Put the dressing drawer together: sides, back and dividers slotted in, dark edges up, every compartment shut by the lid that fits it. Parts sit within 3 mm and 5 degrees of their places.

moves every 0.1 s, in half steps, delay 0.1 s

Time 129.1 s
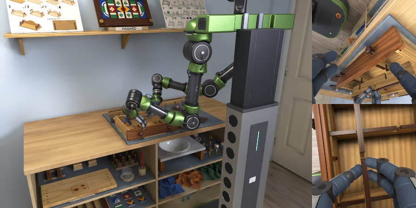C519 R485654632465593494455489589001t500491644i512509646m488509646e582609639 L469649585524589539415500552083t500550646i512450647m488451647e544637577

R502512498t500525487i500471482
R502510498
hold
hold
hold
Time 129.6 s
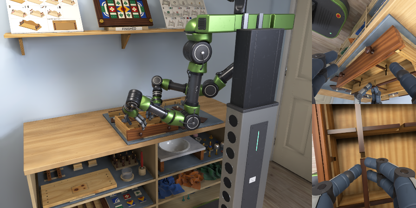C519 R485657631465593494455489589001t500490645i512509646m488509646e583609639 L469649585524589539415500552083t500550646i512450647m488451647e544637577

R504498500
Rt500527485i500473483
hold
R502498500494498496500
R500498502484496491500
R500498504482494489500
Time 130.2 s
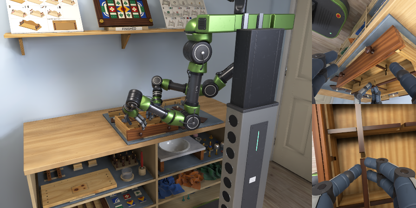C519 R485657632468594489454495589001t500490645i512509646m488509646e581608640 L469649585524589539415500552083t500550646i512450647m488451647e544637577

R500498504486496492500
hold
hold
R504496498
hold
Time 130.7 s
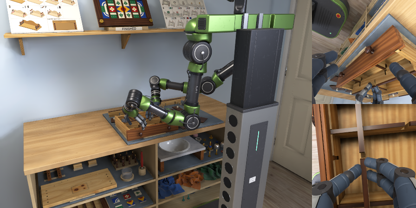C519 R485657632470594484453500588001t500490645i512509646m488509646e579605642 L469649585524589539415500552083t500550646i512450647m488451647e544637577

hold
R504500500500498498500
R506502500500498496500
R506504500
R504502498
R500502498
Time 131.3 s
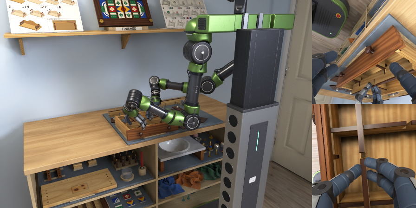C519 R485657632472595484452501588001t500490645i512509645m488509646e578604642 L469649585524589539415500552083t500550646i512450647m488451647e544637577

hold
R500504498
R502508498
R502512500500502502500
R504512502498502504500
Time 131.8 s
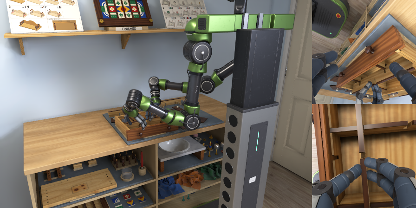C519 R485659632472595484452501588001t500490645i512509645m488509646e578603642 L469649585524589539415500552083t500550646i512450647m488451647e544637577

R504512502
R504512500
R504512500
R504512498
hold
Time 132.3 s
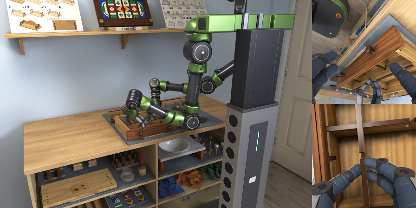C519 R485662632470594483453501588001t500490645i512508645m488509646e579605642 L469649585524589539415500552083t500550646i512450647m488451647e544637577

hold
hold
R502498500
R502496500498500498500
hold
R502496500500502498500
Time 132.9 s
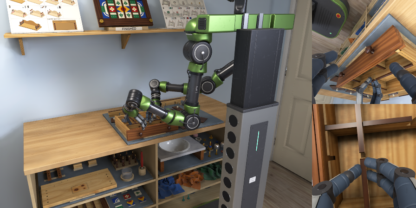C519 R485662632471594483453501588001t500490645i512508645m488509646e578604643 L469649585524589539415500552083t500550646i512450647m488451647e544637577

hold
R502498500
R502500500502500498500
hold
R502500498
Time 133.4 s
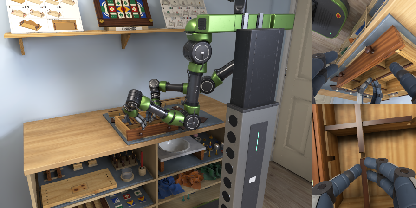C519 R485662632472595483453502588001t500490645i512508645m488509646e577603643 L469649585524589539415500552083t500550646i512450647m488451647e544637577

R504500498
hold
Rt500527484i500474484
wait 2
R504510500
R504520500498500502500
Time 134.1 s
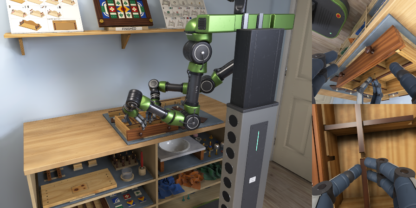C519 R485663632472595484453501588001t500490645i512508645m488509646e577603642 L469649585524589539415500552083t500550646i512450647m488451647e544637577

R504526500
R504522500t500521489i500480489m500479489
R504512500t500507497i500493497m500493497
Rt500499500i500501500m500501500
Rt500498500i500502500m500502500
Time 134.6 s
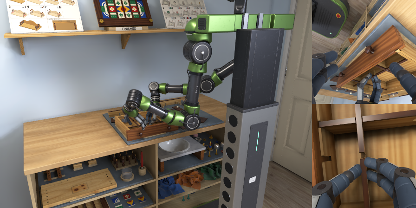C519 R485667632472594483453502588003t500489645i512509646m488509646e577603643 L469649585524589539415500552083t500550646i512450647m488451647e544637577

Rt500497500i500503500m500503500
Rt500496500i500504500m500504500
Rt500493500i500507500m500507500
Rt500495500
Ri500504501
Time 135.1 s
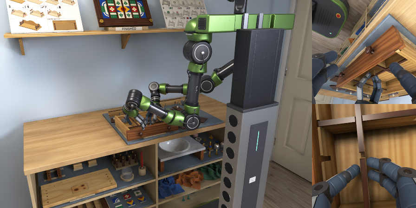C519 R485667632472594483453502588015t500483645i512515646m488515646e577603643 L469649585524589539415500552083t500550646i512450647m488451647e544637577

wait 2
Rm500500501
L500498504t500497500i500504500m500504500
L495496534496504502500t500489500i500512500m500512500
R504492500t500496500i500504500m500504500 L486494568492508504500t500489500
R504462500t500487500i500513500m500512500 L479494599490512504500t500489500i500512500m500512500
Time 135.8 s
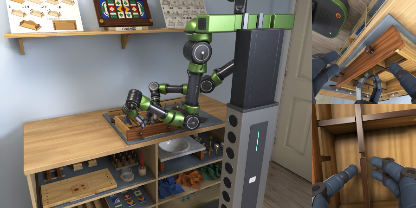C519 R485667632472594483453502588020t500481645i512518647m488518647e577603643 L468649588524589538415501553071t500545646i512456647m488457647e544637577

R504432502t500479500i500521500m500520500 L476496617488514506500t500488500i500512500m500512500
R504420504500502500500t500474500i500526500m500526500 L474500625488516506500t500488500i500512500m500512500
R504430508500506498500t500478500i500522500m500523500 L472502631488516508500t500488500i500512500m500512500
R511452518502512496500 L472504633488516508500t500487500i500512500m500512500
R515470530504520492500m500507499 L470506635488516508500t500496499i500503499m500503499
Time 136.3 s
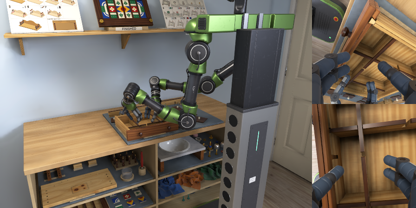C519 R485655633472594484455502589076t500453646i512545647m488546647e579605643 L462649612524593527421503562038t500528646i512473647m488473647e538636580

R521484545504530490500 L472506637488518510500t500485495i500512497m500511497
R526490559506540486500 L472506637486520512500t500497500i500503500m500502500
R528492569506544486500 L472506637486522512500t500486495i500511497m500511497
R530492571503546484500 L472506637486520512500t500502502i500500501m500500501
R530494571503546484500 L472506637488520512500t500493498i500506499m500505499
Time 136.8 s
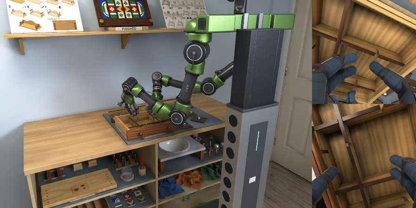C519 R489652644477597493477502597083t500449646i512549647m488550646e583608646 L456651639521597514431504572014t500514643i512484645m488484645e527634590

R530494571501548484500 L470504637490518512500t500486494i500512496m500511496
R530494571501548484500 L470504635490516510500t500504502i500498501m500498501
R530494571499548484500 L472504635490514510500
R528494571499546484500 L472506635490512508500
R528494573497546484500 L472506635492512508500
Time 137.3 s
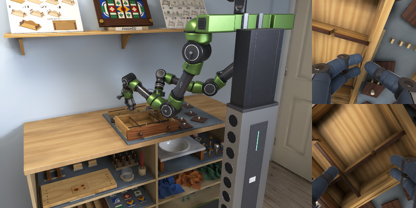C519 R495652659487599499511502599083t500449646i512549647m488550646e586610651 L449653667515599504439506579014t500516645i512485646m488484646e516626606

R528494573497546484500 L472506633492512508500
R530492573495546484500 L474506631492514510500
R530492573495546484500 L474506627492514510500
R530494573493546484500 L476508621492514512500
R530494573494548486500 L478510609494514510500
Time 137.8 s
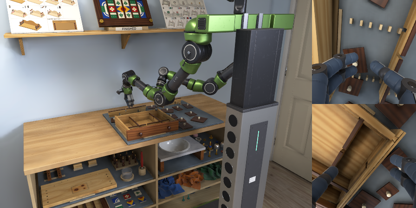C519 R501650674499600499543501590083t500449646i512549647m488550646e588610657 L443655694510599496447509584019t500519646i512482646m488482646e507613624

R530494573492548486500 L481514593494512510500
R530494573492546486500 L488510560
R530494573490546486500 L495506530
R530494573490546488500
R530492573490548488500 L502498500
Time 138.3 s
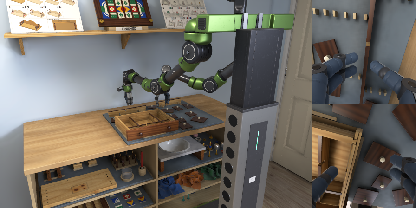C519 R507650689508599491570501571083t500449646i512549647m488550646e590608665 L439657709505600492452509587019t500519646i512482646m488482646e503603633

R530492573490546490500
R530494575488546490500
R532496575486546492500
R530494575486548492500
R532494575486548494500
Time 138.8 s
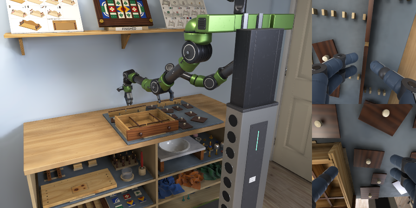C519 R512649704510597479590500544083t500449646i512549647m488550646e593605673 L439657710504600492452509587019t500519646i512482646m488482646e503603633

R532494575486546494500
R532494575486546496500
R532494573486546496500
R532494573484546499500
R532494573484546499500
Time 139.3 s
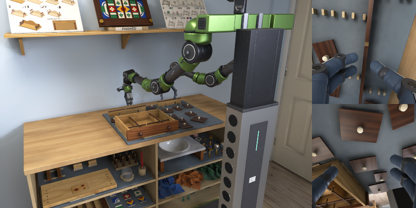C519 R519648721503594465600500509083t500449646i512549647m488550646e597603681 L439657710504600492452509587019t500519646i512482646m488482646e503603633

R534494573484546501500
R532496573486546500500
R532498569486544502500
R530502565486542502500
R530504561488540502500
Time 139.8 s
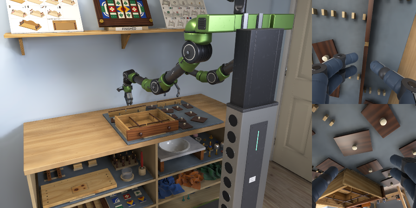C519 R524647735492590456598499480083t500449646i512549647m488550646e602600689 L439657710504600492452509587019t500519646i512482646m488482646e503603633

R526504553490534504500
R519502535492524502500
R511500518496512502500
hold
hold
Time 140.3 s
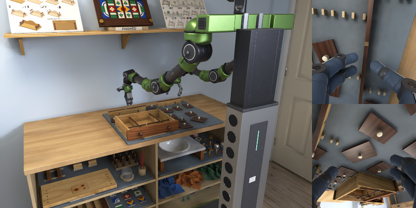C519 R527648743482586453592499462083t500449646i512549647m488550646e605600692 L440657710504600492452509587019t500519646i512482646m488482646e503603633

hold
R504498498 L500522496
L498546496t500495500i500503501m500503501
L498562496i500504501m500504501
L500558496500502502500t500495500i500505500
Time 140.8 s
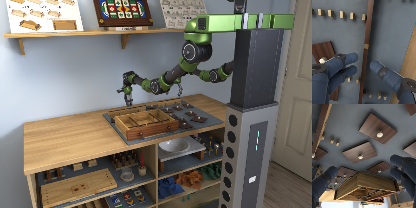C519 R527648743481587454592499462083t500449646i512549647m488550646e605600692 L439663709504600492452509587015t500516646i512484647m488484647e503603633

L502540496t500494500i500506500m500506500
Lt500495500i500506500m500506500
Lt500495500i500506500m500506500
L504500498t500499500i500501500m500506500
Lt500487494i500510495m500510495
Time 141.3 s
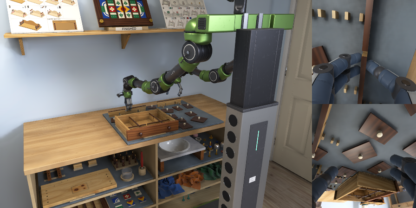C519 R527648743482587454592499462083t500449646i512549647m488550646e605600692 L439668709504600492452508588005t500511646i512489648m488489648e503603633

L504496498t500476486i500519490m500519490
L504470498t500467478i500527485m500526485
L506442494i500526486
L512432486
L519440471
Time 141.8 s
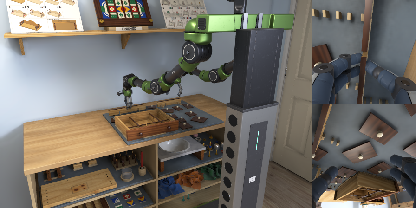C519 R527648743482587453592499462083t500449646i512549647m488550646e605600692 L439662709504600492452508588001t500508644i512490647m488490647e504605632

L536448443t500470481
L551452414
L565452394
L570452386
L572456384
